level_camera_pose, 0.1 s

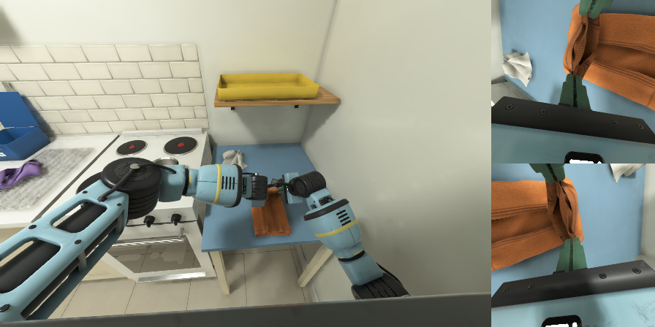R 154 545 463, -22 80 56, -8 -58 81, 2. L 49 545 453, 8 81 58, 7 58 -81, 2. Base. Head -3 40. Camera 1449, 0 64 76, 100 0 0
R538636366478580556492442581002 L512636363508581558507558419002 B500500500 E500500

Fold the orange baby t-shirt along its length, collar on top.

R538636365478580556492441581001 L512636363508581559507558419002
